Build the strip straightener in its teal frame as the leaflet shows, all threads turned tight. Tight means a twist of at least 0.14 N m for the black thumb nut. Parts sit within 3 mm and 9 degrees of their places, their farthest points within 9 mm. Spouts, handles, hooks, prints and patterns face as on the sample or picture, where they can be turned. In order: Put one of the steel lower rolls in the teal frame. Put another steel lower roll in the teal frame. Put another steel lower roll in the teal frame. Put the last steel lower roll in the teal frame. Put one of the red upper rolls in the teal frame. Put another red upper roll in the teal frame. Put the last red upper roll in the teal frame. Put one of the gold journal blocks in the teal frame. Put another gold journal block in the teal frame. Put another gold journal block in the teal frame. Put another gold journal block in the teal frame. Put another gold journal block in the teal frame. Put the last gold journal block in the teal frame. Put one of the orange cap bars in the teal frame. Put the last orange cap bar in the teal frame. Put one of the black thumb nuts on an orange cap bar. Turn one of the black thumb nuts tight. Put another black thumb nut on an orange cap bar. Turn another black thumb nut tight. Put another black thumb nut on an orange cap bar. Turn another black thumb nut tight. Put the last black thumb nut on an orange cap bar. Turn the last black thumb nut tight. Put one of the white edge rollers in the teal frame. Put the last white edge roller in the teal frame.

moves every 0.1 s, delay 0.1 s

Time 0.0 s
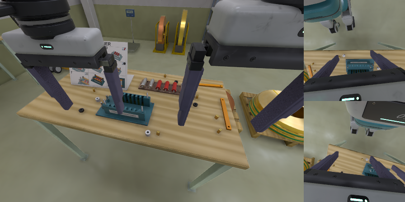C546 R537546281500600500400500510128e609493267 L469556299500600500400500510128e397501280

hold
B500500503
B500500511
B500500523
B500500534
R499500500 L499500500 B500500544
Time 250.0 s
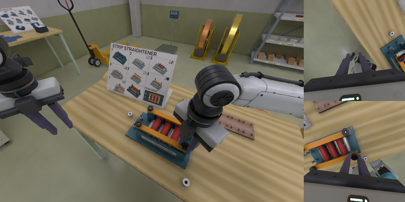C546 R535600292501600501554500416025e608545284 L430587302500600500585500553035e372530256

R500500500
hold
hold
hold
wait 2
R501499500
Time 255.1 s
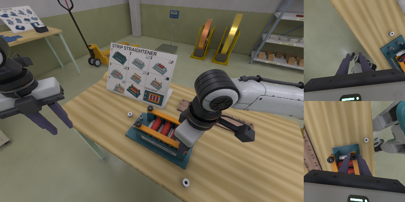C546 R535602291500600501426501433030e608545283 L430587302500600500585500552035e372530256

R506500501
R499500512
R491500516
R487500517500500500500
R489500510501499500500
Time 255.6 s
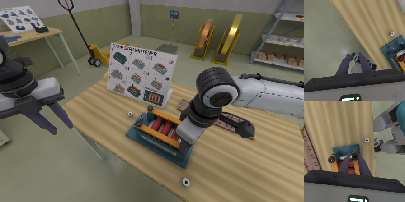C546 R535602294500600500427499432030e609545283 L430587302500600500585500553035e372530256

R493500500
R501500488
R509500483
R513500484499499500500
R513500490
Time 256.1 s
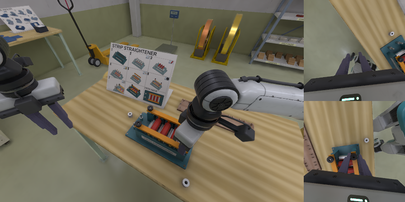C546 R535602291500600501428501431030e608545283 L430587302500600500585500552035e372530256

R507500501
R499500512
R490500516500499500500
R487500518
R489500510
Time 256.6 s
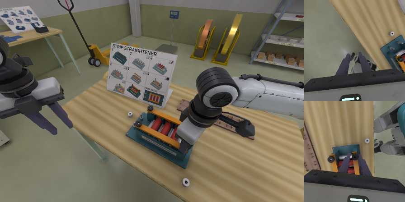C546 R535602294500600500429499429030e609546283 L430587302500600500585500553035e372530256

R493500499
R501500488500499500500e502496499
R510500483
R514500484
R512500491
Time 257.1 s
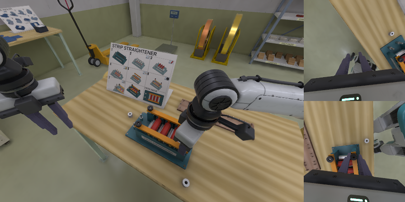C546 R535602291500600501430501429030e608544283 L430587302500600500585500553035e372530256

R506500502500499500500
R499500512
R490500516
R486500517
R488500510501500500500
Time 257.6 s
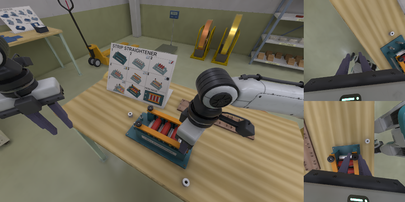C546 R534602294500600500431500428030e609545283 L430587302500600500585500553035e372530256

R492500500
hold
hold
hold
R506500491499499500500
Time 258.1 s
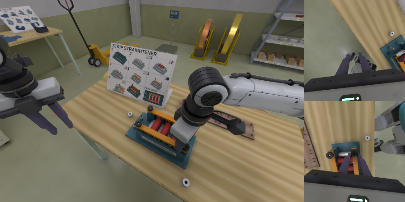C546 R532602295500600501431500428030e606545285 L430587302500600500585500553035e372530256

R512500484
R514500484
R513500491
R506500502500499500500
R498500512
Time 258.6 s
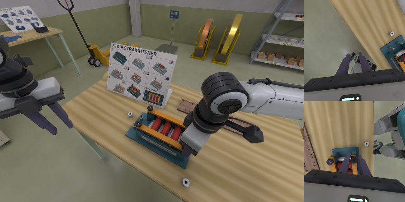C546 R538602290500600500432500427030e611545281 L430587302500600500585500553035e372530256

R490500516
R486500517
R488500509501500499500
R494500499
R502500488500499500500
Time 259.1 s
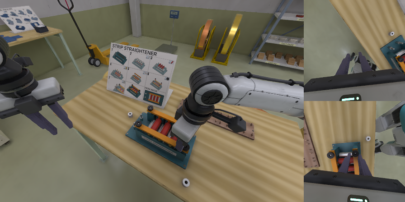C546 R532602295500600500433500426030e606545284 L430587302500600500585500553035e372530256

R510500484
R514499485
R513499491
R506499502500499500500
R498500512500499500500
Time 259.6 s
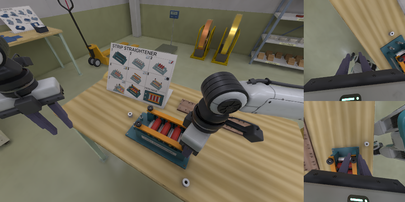C546 R538602290500600501433500426030e611545281 L430587302500600500585500553035e372530256

R490501515
R486501516
R488500508
R494500499501499500500
R502500489
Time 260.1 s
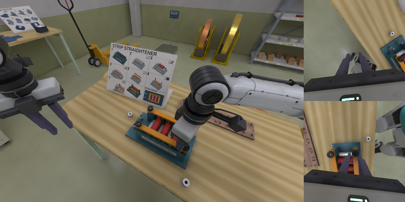C546 R532602295500600500434500425030e606545284 L430587302500600500585500553035e372530256

R511500484
R514500485
R513500492499499500500
R506500502
R498500512
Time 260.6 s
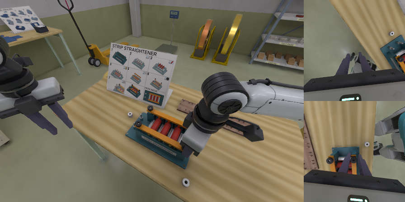C546 R538602290500600501435500424030e611546281 L430587302500600500585500553035e372530256

R489500515e488496509
R485500516501500499500
R488500509
R494500498501499500500
R503500488
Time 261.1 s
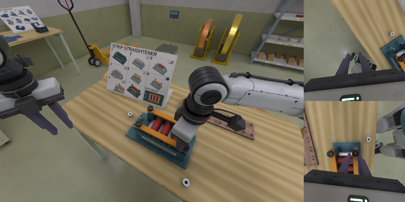C546 R532602295500600500436500423030e606545284 L430587302500600500585500553035e372530256

R511500485
R513499488
R510499494
R501499502
R494500507
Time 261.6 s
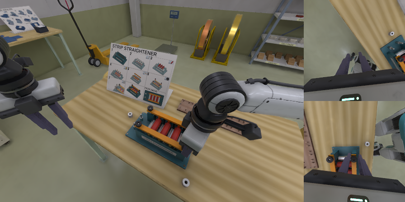C546 R537602291500600501436501423030e611545281 L430587302500600500585500553035e372530256

R494501505
hold
R500500500
hold
R500500500500499500490
hold
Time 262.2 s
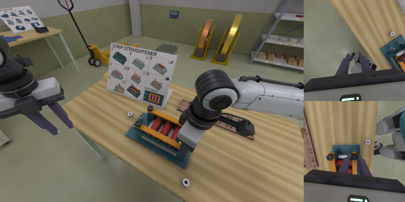C546 R535602292500600501437500423030e609545283 L430587302500600500585500553035e372530256

hold
hold
R500500500500502500500
R500500501500508500493
R500500501500516500504
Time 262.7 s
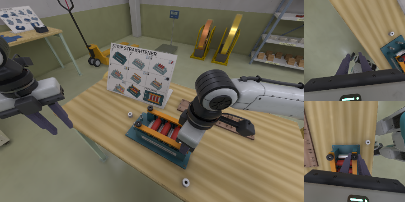C546 R535602292500600501436500423025e609545283 L430587302500600500585500553035e372530256

R500500501500523500500
R500500500500528500500
R500500500500531500500
R500500500500531500500
R500500500500531500500
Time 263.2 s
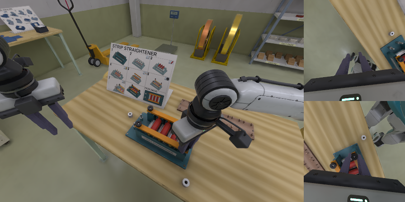C546 R535602292500600500409500458025e608546283 L430587302500600500585500553035e372530256

R500500501500531500500e502497500
R500500501500531500500
R500500500500532500500
R500500500500532500500
R500499500500531500500
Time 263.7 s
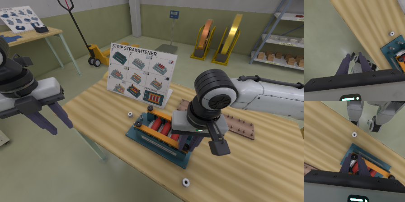C546 R535602292501600500402500517025e608546283 L430587302500600500585500553035e372530256

R500499500500531500500
R500499500500529500500
R500499501500518500500
hold
hold
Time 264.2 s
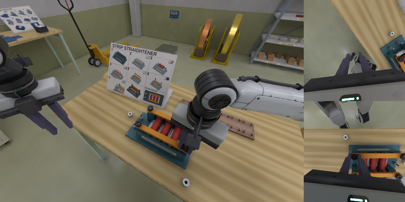C546 R535602292501600500422501563025e608547283 L430587302500600500585500553035e372530256

R500499500500516500500
R500499500501532500500
R500499500500536500500
R500500500500532500490
R500500500500519500500
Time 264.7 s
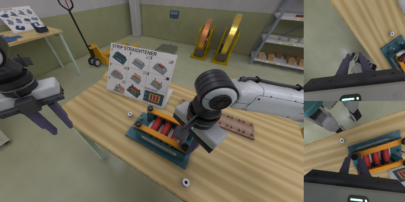C546 R535602292501600500449500586026e608547283 L430587302500600500585500553035e372530256

hold
R500500501500503500500
R500500501500503500504
hold
hold
R500500500500503500511
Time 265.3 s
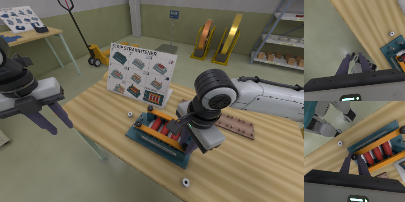C546 R535602292501600500463500593025e608548283 L430587302500600500585500553035e372530256

hold
R500500500
hold
R500498500 L502500502500500500503
R500495499 L505500504
R501487499e503484501 L513501512
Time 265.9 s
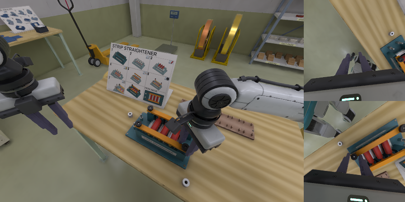C546 R535602293501600500465500594036e608548283 L430587303500600500585500553035e372530256

R504477499e505473500 L524502523
R514471499e514472493 L532507532
R528471498 L537514537
R541478496e535480470 L539521537
R550488495e541485459 L538527536
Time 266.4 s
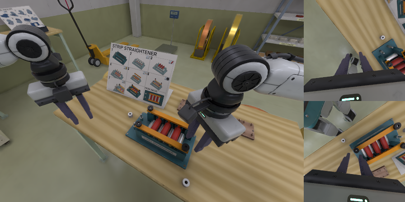C546 R542590292500600500465500594036e614536279 L444590316500600499585501552038e382526275

R555496495 L537530535
R556499494 L536532535
R556500494 L535532535e538509530
R556501494 L535532535
R553500495 L532530531
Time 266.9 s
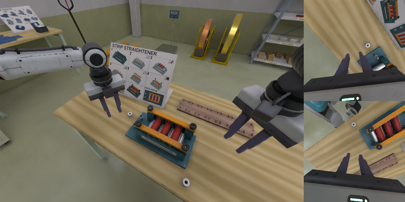C546 R571586289500600500465500594036e635534252 L464606335500600499585501553038e402530295

R547500496 L525529524
R536500497 L515521517
R521500498 L506511508
R509500499 L501505502
R502500500500500500500
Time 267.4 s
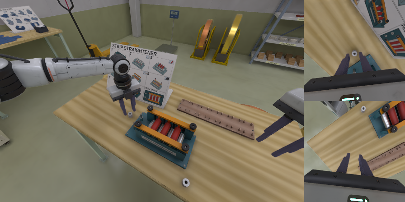C546 R593586287500600500465500594036e642535231 L476619347500600499585501553038e417537303

R500500500 L499501500
hold
hold
L500500501
hold
hold
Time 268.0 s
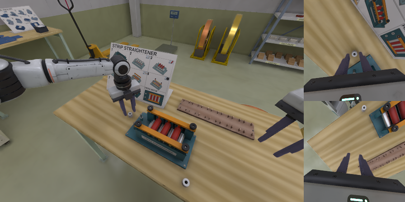C546 R594586287500600500465500594036e642535231 L476620347500600500585500553038e417537303

hold
L500504500
L500509500
L500513501
L500514501
L500511501
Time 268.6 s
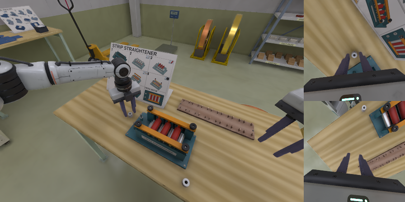C546 R594586287500600500465500594036e642535231 L476623347500600500585500553038e418539303

L500506501
L500503500
L500502500
hold
hold
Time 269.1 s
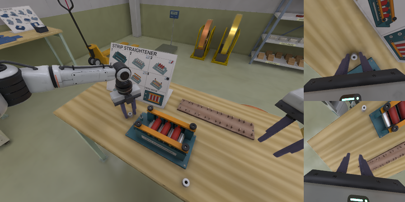C546 R594586287500600500465500594036e642535231 L476627347500600500585500553038e418541303

L501500500500500500462
hold
hold
hold
hold
